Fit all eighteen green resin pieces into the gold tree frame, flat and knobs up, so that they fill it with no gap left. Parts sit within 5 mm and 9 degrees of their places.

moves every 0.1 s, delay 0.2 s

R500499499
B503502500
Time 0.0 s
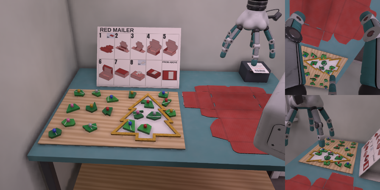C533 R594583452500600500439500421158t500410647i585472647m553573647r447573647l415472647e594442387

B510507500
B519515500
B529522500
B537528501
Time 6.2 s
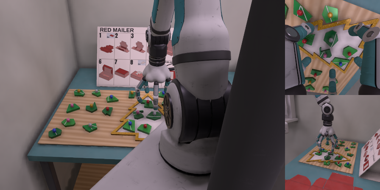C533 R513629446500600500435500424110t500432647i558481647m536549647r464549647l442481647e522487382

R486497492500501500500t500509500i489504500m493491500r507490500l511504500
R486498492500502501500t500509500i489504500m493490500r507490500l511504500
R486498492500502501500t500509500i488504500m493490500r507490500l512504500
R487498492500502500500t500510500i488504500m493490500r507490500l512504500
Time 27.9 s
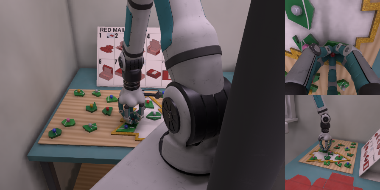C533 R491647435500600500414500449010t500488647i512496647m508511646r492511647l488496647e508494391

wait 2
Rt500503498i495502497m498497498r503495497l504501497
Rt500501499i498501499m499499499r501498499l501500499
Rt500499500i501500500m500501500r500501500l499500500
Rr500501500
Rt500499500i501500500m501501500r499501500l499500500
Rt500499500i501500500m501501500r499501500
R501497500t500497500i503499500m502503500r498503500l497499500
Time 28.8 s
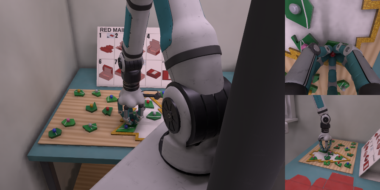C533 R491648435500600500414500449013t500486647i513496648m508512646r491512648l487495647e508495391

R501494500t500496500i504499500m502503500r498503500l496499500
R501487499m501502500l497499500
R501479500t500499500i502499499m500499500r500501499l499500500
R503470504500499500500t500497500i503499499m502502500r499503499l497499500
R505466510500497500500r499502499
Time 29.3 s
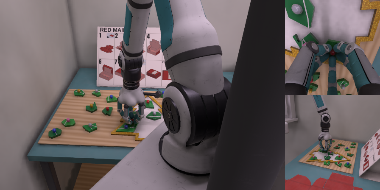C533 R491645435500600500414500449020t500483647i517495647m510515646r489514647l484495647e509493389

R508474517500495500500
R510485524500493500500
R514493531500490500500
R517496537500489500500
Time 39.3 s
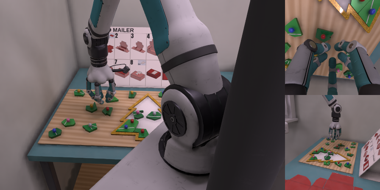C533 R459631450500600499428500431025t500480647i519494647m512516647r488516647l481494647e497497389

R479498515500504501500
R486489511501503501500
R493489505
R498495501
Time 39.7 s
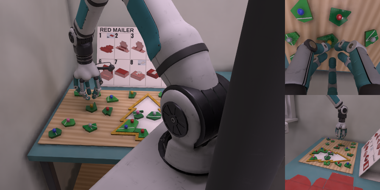C533 R445633459501600499422500437025t500480647i519494647m512516647r488516647l481494647e490505395

hold
hold
R504514500
R507528500
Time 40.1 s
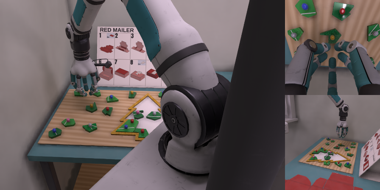C533 R443630461500600500421500438025t500480647i519494647m512516647r488516647l481494647e490505395

R507536500
R504533500t500502500i498501500m499498500r501499500l502500500
R502524500t500505500i495502500m497496500r503496500l505501500
R501514500i495502500m497496500l505502500
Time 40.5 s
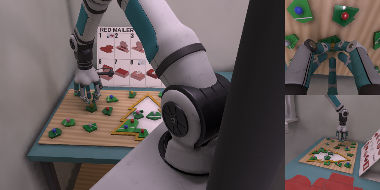C533 R445642461500600500421500438025t500480647i519494647m512516647r488516647l481494647e488510398

R501505499t500505500i494502500m497496500r503496500l506502500
Rt500505500i494502500m496495500r503495500l506502500
Rt500505500i494502500r503496500l506502500
Rt500505500m496495499r504495499l504501499
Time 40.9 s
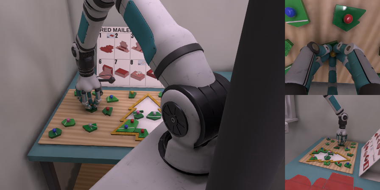C533 R445648461500600500421500438013t500486647i513496647m509512647r491512647l487496647e487514401

Rt500502498i495501497m497496497r503497497l505502497
Rt500504497i492502495m495494495r504494496l508502495
hold
Rr504495497
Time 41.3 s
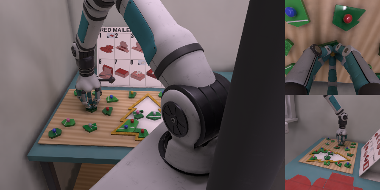C533 R445648461500600500421500438011t500487647i512496648m508511648r492511647l488496648e487514401

R501493500m496495497
R501486500
R502476499500502500500
R505471497500506500500
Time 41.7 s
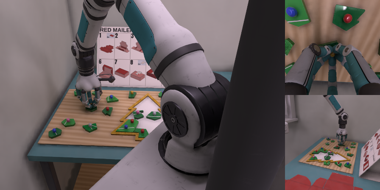C533 R445646461500600500421500438010t500487647i512496648m508511647r492511647l488496648e487513400

R510476494500513500500
R517486490499522500500
R523493487499531500500
R528495485500537500500
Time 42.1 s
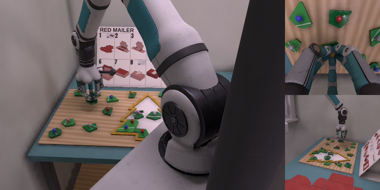C533 R448636459500600500414500450010t500487647i512496648m508511647r492511647l488496648e490507396

R529495483500540500500
R530495483500541500500
R530497483500541500500
R529497483500540500500
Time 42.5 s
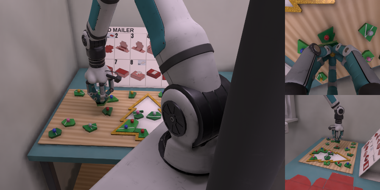C533 R459634453500600500400500503010t500487647i512496648m508511647r492511647l488496648e496500392

R529497483499540500500i493503496m497494497l507503496
R530498484499540500500
R530499484500541500500
R529499483500541499500
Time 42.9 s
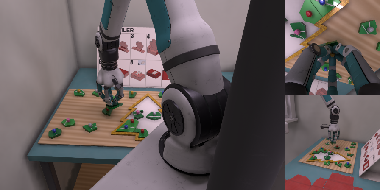C533 R474633445499600500424500565010t500487647i512496648m508511647r492511647l488496647e504493387

R529499483499540499500
R529500483500540500500
R530501483500541500500
R530502483500541500500
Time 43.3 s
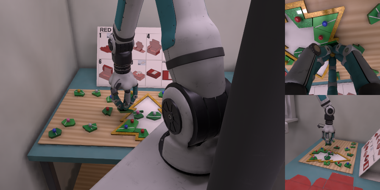C533 R484633439500600500467500594010t500488647i512496648m508511647r492511647l488496647e508490384

R530502483500540500500
R530502483500540499500
R529503484500540499500
R528504484500539500500
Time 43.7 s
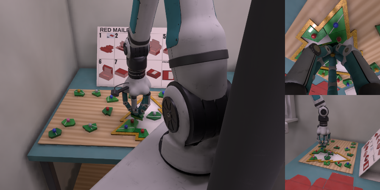C533 R497634432500600500527500596010t500488647i512496648m508511647r492511647l488496647e514486380

R525505486500534500500
R520507488500527500500
R512514493500517500500
R505519496500508500500
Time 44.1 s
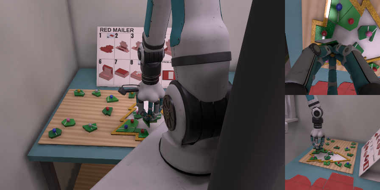C533 R509637425500600500575500566010t500488647i512496648m508511647r492511647l488496647e520485378

R502514499
hold
hold
hold
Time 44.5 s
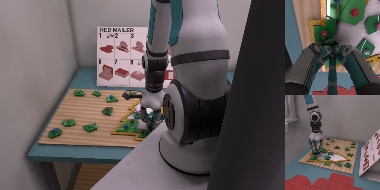C533 R511643425500600500580500560010t500488647i512496648m508511647r492511647l488496647e519487383

R500503499500498500500
R500506499500497500500
R500508500
R500509499
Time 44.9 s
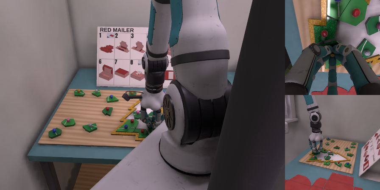C533 R511644424500600500579500562010t500488647i512496648m508511647r492511647l488496647e519488384

R501507497
R501504497
R501502497
hold
